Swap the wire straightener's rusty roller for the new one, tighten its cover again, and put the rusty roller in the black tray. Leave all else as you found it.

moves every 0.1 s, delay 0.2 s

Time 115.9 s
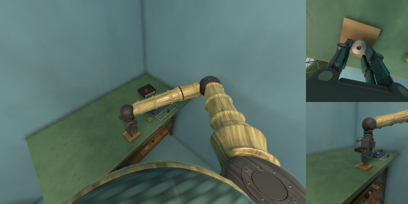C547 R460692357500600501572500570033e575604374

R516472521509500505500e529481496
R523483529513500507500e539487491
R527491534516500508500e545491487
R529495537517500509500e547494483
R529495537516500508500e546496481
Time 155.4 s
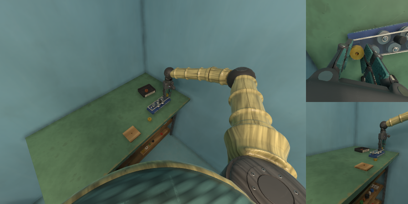C547 R530692449500600499401499484031e604589366

R499499500500553500500
R499499500500552500500e499502501
R500499500500552500500
R500499500500552500500
R500499500499552500500
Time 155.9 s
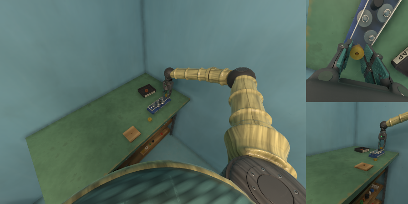C547 R530693449500600500432500573031e604589366

R500499500500552500500e499502501
R500500500500552500500
R500500500500552500500
R500500500500552500500
R500500499500552500500e501502499
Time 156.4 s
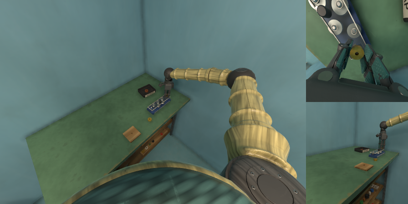C547 R530693450500600500522500597031e604589366

R500500499500552500500
R500500499500553501500
R500500499500552501500
R500500499499552500500
R500500499499552500500e501502499
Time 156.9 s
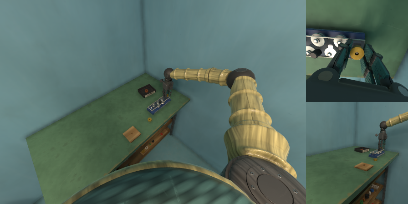C547 R530693450500600501594500535031e604589366

R500499498500552501500
R500499498500552501500
R499500498500552501500
R499500498500552501500e500502500
R499500499500551501500
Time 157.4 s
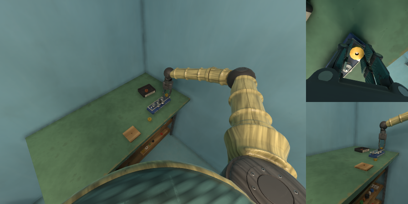C547 R530692450501600501581500442031e603588366

R499500499500551501500
R499500499500552501500e501502499
R499500499500552501500
R499500499500540501500
R499499499500519500500
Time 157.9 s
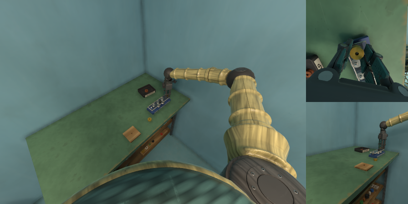C547 R530693450501600500498500400031e604590366

R499499499500505500500
hold
hold
R499499499500500500511
hold
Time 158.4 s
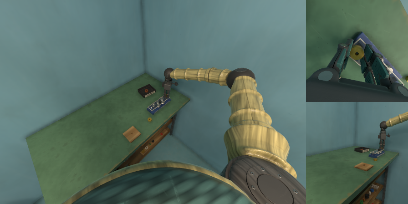C547 R530693450500600500471500404031e604590366

hold
hold
R499500500500488500500
R499500500500468500500
R500499500500453500500e500502500
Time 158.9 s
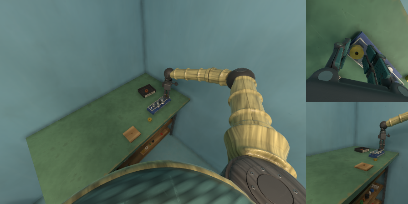C547 R530693450500600500478500402042e604590366

R500499500501449500500
R500500499501448500500
R499500499500448500500
R499499500500448500500e500501500
R499499500501448500500
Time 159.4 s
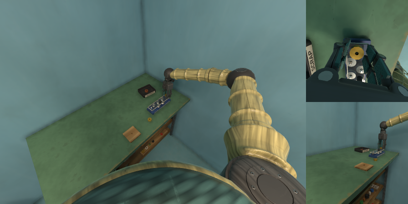C547 R530694450500600500565500424042e603589367

R500499499501448500500
R500499499500448500500
R499499500500448499500e499502500
R499499500501448500500
R499500499500448500500
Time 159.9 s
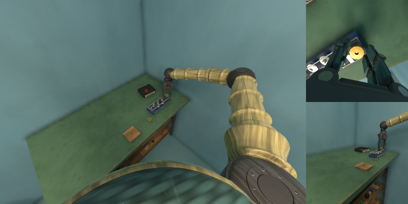C547 R530693450500600500599500512042e604589366

R500500499500448500500
R499499500500448500500e501502499
R500499500501448500500
R500500499501448500500
R500499499500448500500
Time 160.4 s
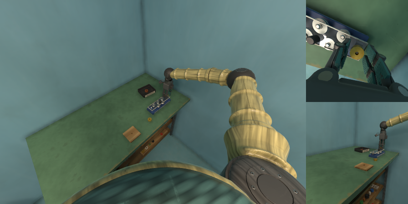C547 R530693450499600500546500589042e604590366

R499499500500449499500
R499499500500448499500e499502500
R499499500500448500500
R500500499500449500500
R500500499500449500500
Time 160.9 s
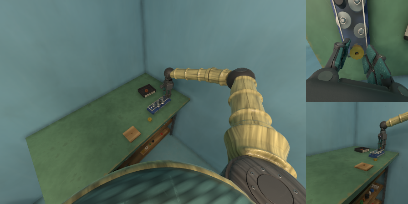C547 R530693450500600500451500587042e604590366

R499499499500448500500
R499499500501448500500e501502499
R499499500501448500500
R500500499500448500500
R499500499500454500500
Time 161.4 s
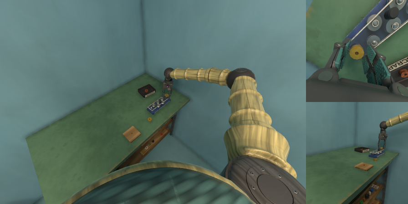C547 R530693450500600500400500509042e604590366

R499499500500474500500
hold
R500499499
R500500499500500500476
hold
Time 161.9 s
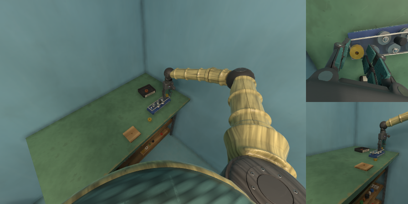C547 R530693450500600499406499467042e603589367

hold
hold
R500499499500507499500
R500499499500526499500
R499499499500543500500e502502499
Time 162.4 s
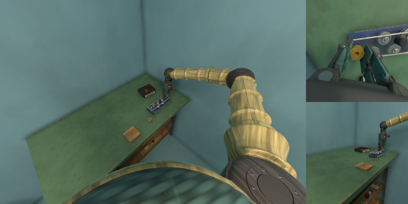C547 R530693450500600499404499471030e603589366

R499499499500551500500
R499499499500552500500
R499499499500552500500
R499499499500552500500e500502500
R499499499499552500500
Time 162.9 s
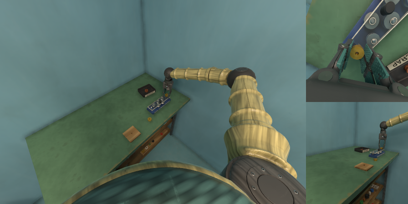C547 R530693450499600500418500557030e604588366

R500499499499552500500
R500499499499552500500
R500499499499552500500e500502500
R499499500499552500500
R500499500499552500500
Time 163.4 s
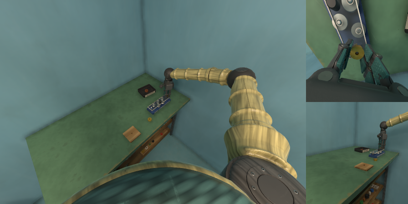C547 R531693450500600501501499600030e604589366

R500499500500552501500
R500499500500552501500e502502499
R500499500499552501500
R500499500499552501500
R500499500500552501500
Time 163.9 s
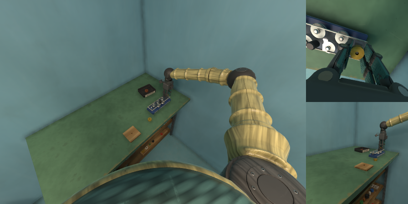C547 R530693450500600501584500555029e604589366

R500499500500553500500e502501498
R500499500500552500500
R500499500500552501500
R500499500500552501500
R500499499500552500500
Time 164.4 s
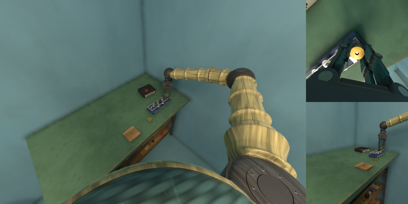C547 R530693450500600500592500461029e604589366

R500499499500552500500e501502499
R500499499500552500500
R500499499500552500500
R500499499500552500500
R500499499500550500500e500501500
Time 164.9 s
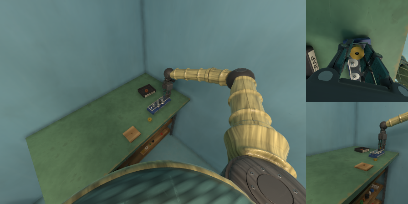C547 R530693450500600500520500402029e603589366

R500499499500533500500
R500499499500512500500
hold
hold
R500499499500500500512
